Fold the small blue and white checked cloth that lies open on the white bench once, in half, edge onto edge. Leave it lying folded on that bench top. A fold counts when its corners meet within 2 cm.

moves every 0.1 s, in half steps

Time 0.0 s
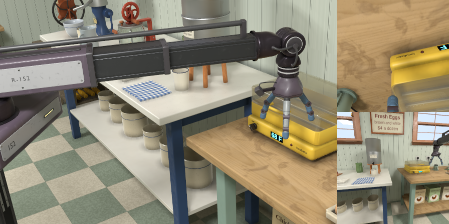C525 R578656554500600500525500597142t500418647i571541647m429541647e553594551

hold
R495500506t500506500i495497500m505497500
R486500517500504500500t500512500i490494500m510494500
R472500534500506500500t500511500i490494500m510494500
R457500550500510500500t500509499i491495499m509495499
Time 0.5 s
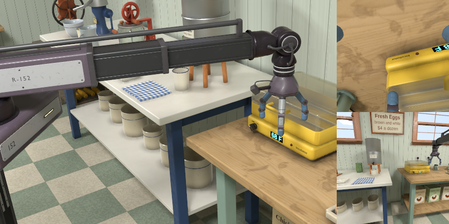C525 R575656558500600500528500596124t500430647i560535647m440535647e551594553

R441500570500514500500t500506500i491495500m509495500
R426500589500518500500t500505500i490495500m510495500
R417500603500520500500t500506500i490494500m510494500
R413500607502520501500t500507500i490494500m510494500
R415500609502522501500t500508500i490494500m510494500
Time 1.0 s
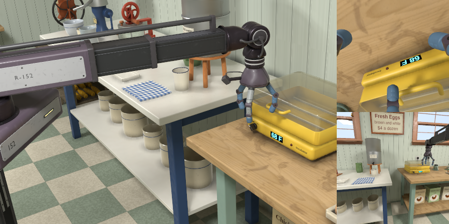C525 R556656580500600500542500591095t500440647i546527647m454527647e534594571

R415500609502522501500t500508500i490494500m510494500
R416500610500520500500t500508500i490494500m510494500
R418500611500520500500t500508500i490494500m510494500
R420500612502520501500t500509500i490494500m510494500
R421500611502522501500t500510500i495497500m505497500
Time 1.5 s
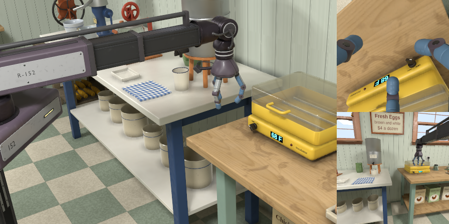C525 R536656606500600500557500582064t500453647i532518647m468518647e516594593

R421500611502522501500t500512500i496498500m504498500
R422500612502520501500t500512500
R424500613502520501500t500503499i493496498m507496498
R424500613502520501500t500510497i483490494m517490494
R426500615500520500500t500502500i498499500m502499500
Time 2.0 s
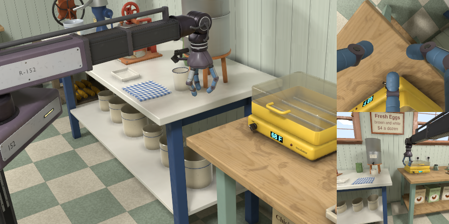C525 R517656633499600500570500571037t500467645i520512644m480512644e499594615

R426500615500520500500t500508499i495497499m505497499
R427500616502522501500t500499502i509505503m491505503
R429500617502522501500
R431500617502520501500t500497501
R431500617502520501500
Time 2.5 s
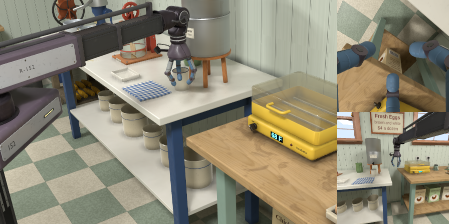C525 R500656660499600500582500558048t500468647i528516647m472516647e484594639

R431500617502520501500
R433500618500522500500
R435500619500522500500
R435500619502520501500
R435500619502520501500
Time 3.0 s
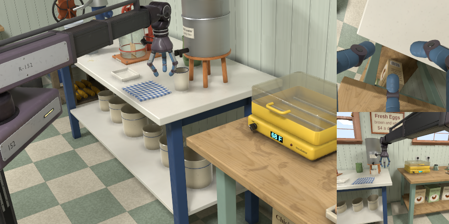C525 R484656688499600501590500543049t500467647i528516647m472516647e471594664

R436500621502520501500
R438500622500522500500
R439500623502522501500
R439500623502520501500
R441500624502520501500
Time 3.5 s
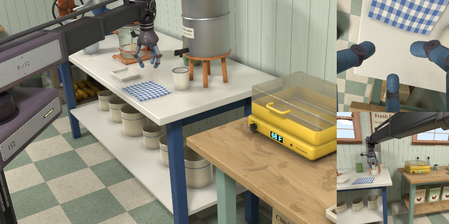C525 R469656717499600501596501527049t500467647i528516647m472516647e459594691

R441500624500520500500
R444500624500520500500
R444500624502520501500
R445500625502522501500
R450500616502520501500
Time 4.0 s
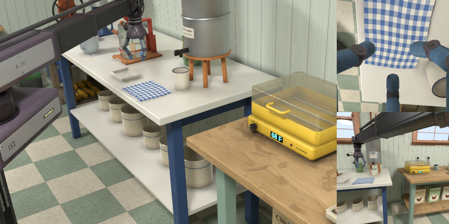C525 R455656746499600501600501510049t500467647i528516647m472516647e448594719

R458500600500516500500
R468500575500512500500
R480500551500508500500
R489500530
R494500513503502500500
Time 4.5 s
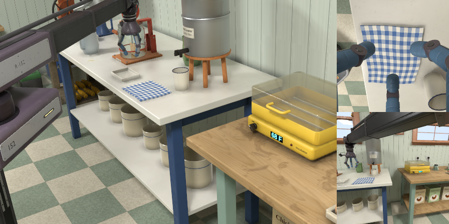C525 R448656761499600501600501502049t500467647i528516647m472516647e441594736

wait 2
R501500498500500500500
hold
R500504500
R500514500e500514500
R500530500e500530500
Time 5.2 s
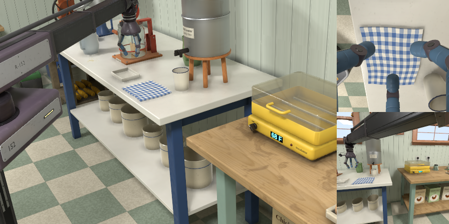C525 R448657761499600502600501502049t500467647i528516647m472516647e441595736

R500546500e500542500
R500558500e500550500
R500566500e500552500
R498564499e500552500
R500564497e500550500
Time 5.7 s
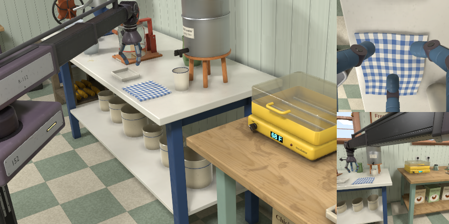C525 R448668761499600502600501502049t500467647i528516647m472516647e441607736

R501564498e500550500
R500564500e502550501
R500564500e502550501
R500564500e500550500
R500560500e502550501
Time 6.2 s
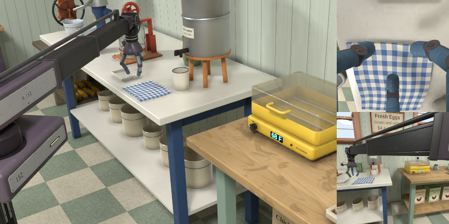C525 R448681761499600502600501502049t500467647i528516647m472516647e441619736

R500550500e502550501
R500534500e500534500
hold
hold
hold
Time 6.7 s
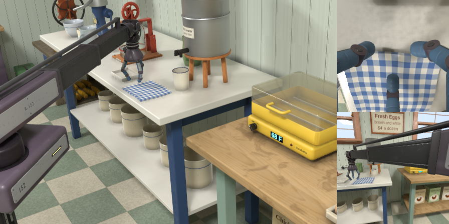C525 R448688761499600502600501502049t500467647i528516647m472516647e441626736

R497500500500502500500
R494500501500504500500
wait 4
R500500500
hold
R500502500
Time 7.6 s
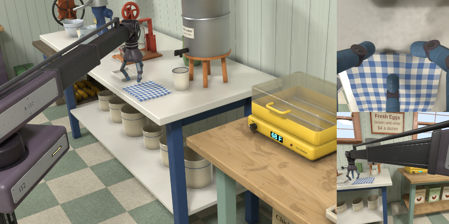C525 R448688761499600502600501500049t500467647i528516647m472516647e440626736

R500504500
R500506500
R500508500
R500508500
R500508500
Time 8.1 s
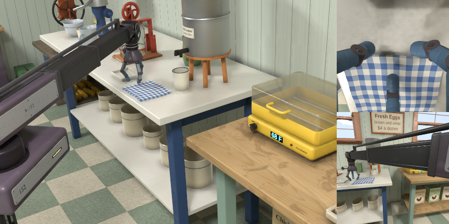C525 R448689761499600502600501500049t500467647i528516647m472516647e440628736

R500510500
R500510500
R500512500
R500510500
R500510500
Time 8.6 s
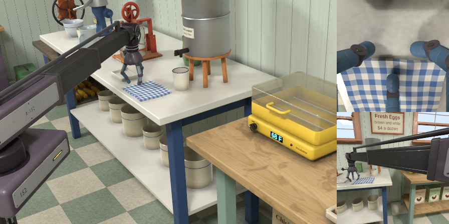C525 R448692761499600502600501500049t500467647i528516647m472516647e440630736

R500510500
R501512498
R501510498
R499500502e500498500
R499496504m497502502
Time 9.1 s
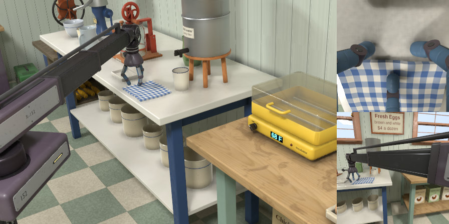C525 R448693761500600501600500500048t500467647i528516647m474515645e440632736

Rm496502502
Rm497502502
hold
Rt500503500i497499500m501500501
Rt500505500i495498500m504498501
Rt500505500i495497500m504498500
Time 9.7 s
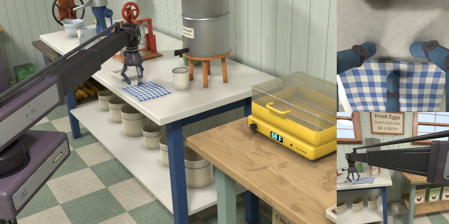C525 R448693761499600502600501500045t500470647i526515647m473516647e440631736

Rt500505500i495497500m504497500
Rt500505500i495497500m505497500
Rt500505500i495497500
Rt500505500i495497500m504498500
Rt500505500i495497500m504498500
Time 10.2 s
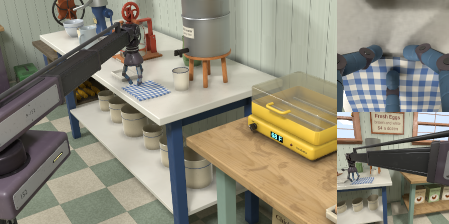C525 R448693761499600502600501500030t500478647i519511647m478512646e440631736

Rt500505500i495497500m504498500
Rt500505500i495497500m504498500
Rt500505500i495497500
Rt500505500i495497500m504498501
Rt500505500i495497500
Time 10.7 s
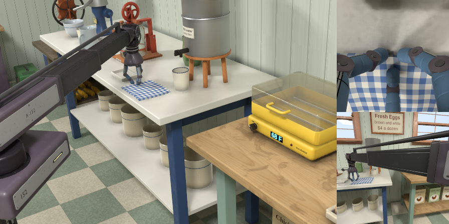C525 R448693761499600502600501500016t500485647i512507647m483510646e440631736

Rt500505500i495497499m504498500
Rt500505500i495497499m505497500
Rt500505500i495497500
Rt500505500i496497500m504498500
Rt500506500i495497500m504498500
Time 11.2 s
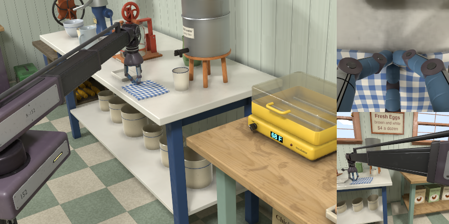C525 R448693761499600502600501500004t500492647i506504648m488507647e440631736

Rt500506499i494497499m505497500
Rt500507499m501500500
Rt500511494i487492492m512493494
Rt500519488i477486482m522487485
Rt500525483i470481474m529483478
Rm528483479
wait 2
R501500498509500505500
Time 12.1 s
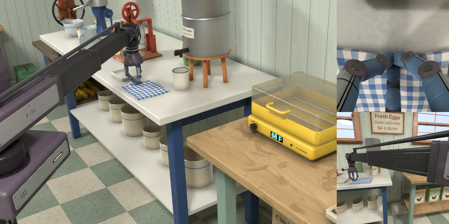C525 R448693761499600502600501500000t500495647i504504648m489507647e440631736

R503498497520500511500
R503494493530500517500
R506488489536500519500
R508480486538500520500
R509474482539500521500
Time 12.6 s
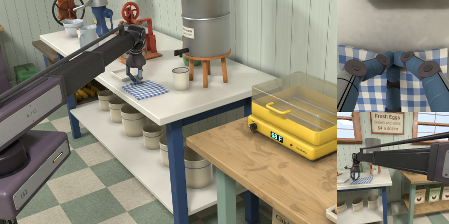C525 R448691760487596524599513501000t500495647i504504648m490507647e447631722

R510468478538500520500
R514462473538500520500
R518456468538500520500
R523454462538500520500
R525452456535500520500m523486482
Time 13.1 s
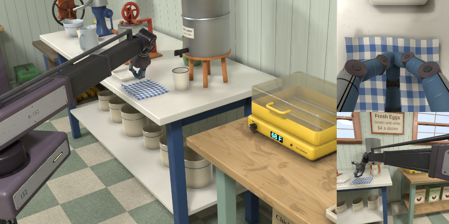C525 R452682754472581551596528508000t500496647i503505648m494504645e458632700

R526452452532500518500
R528456446526500516500
R531462443521500512500t500519487i476484479m520488485
R533478440
R533496440502500501500t500520486i475483477m521488484
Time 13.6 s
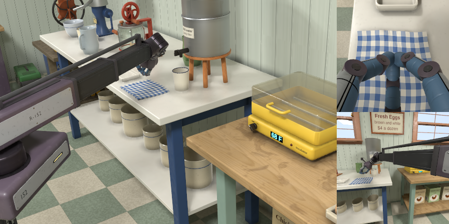C525 R459672742463566566592537514000t500496647i504505648m493504645e468632680

R530516444489500494500t500516490i480485483m517490489
R527532447480500489500t500509494i488491490m508494494
R524544455471500485500t500502498i496496496m500499499
R521548461467500484500
R517546470465500482500
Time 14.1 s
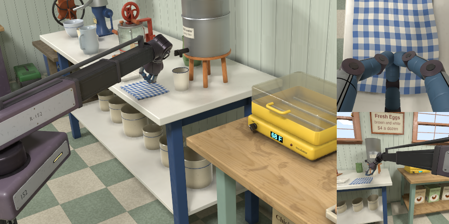C525 R465680730469578554595531509000t500494647i505505647m492504645e470632675

R513542477465502482500i495496497
R507534485470502483500i495497497
R505526491476500486500
Rt500503498
R501506498493500497500
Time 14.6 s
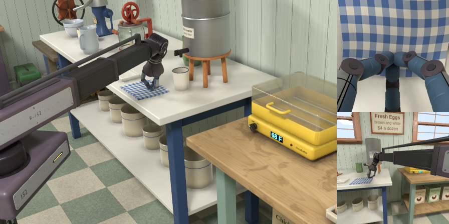C525 R468687726480591536598520503000t500494647i505505647m492504645e467631682

Rm503498499
hold
hold
R500494500
R500484500m503499499e500486500
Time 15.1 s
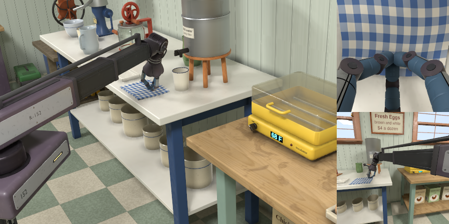C525 R468687726480591535598520502000t500493646i505505647m492504645e467631683

R500474500e500476500
R500472500e501474498
hold
hold
hold
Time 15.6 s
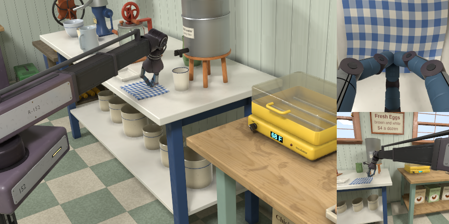C525 R468683726480591535598520502000t500493646i505505647m492504645e467627683

R496504505497500497500t500503498i496497497
R493510512489500494500t500495499i503501499m497502500
R487516523482500491500t500482501i516508501m487508502
R483518530474500487500t500476500i523513500m481512501
R481518533473500486500t500478500i521512500m483510501
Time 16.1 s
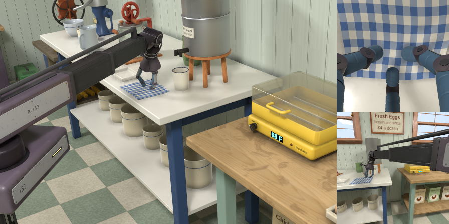C525 R465686730486596523599514500034t500474647i521514647m479512646e463627691

R481514533471500485500
R481512533471500485500t500495500i506503500
R482508535473500483500i502500500
R485504529477500487500
R489502520483500492500t500501500i500499500
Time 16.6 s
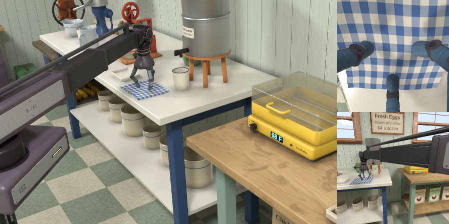C525 R461689737499600503600501499051t500466646i529518647m472516647e453627711

R494500511491500495500
Ri499499500
hold
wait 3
R500502500
R500504500
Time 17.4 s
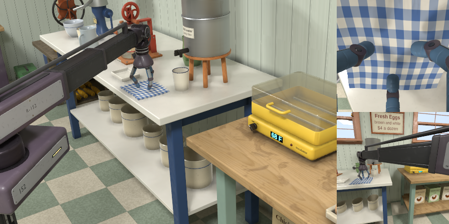C525 R461689738500600500600500499050t500466646i528517647m472516647e451627714

R500506500
R500508500
R500508500
R500510500
R500510500
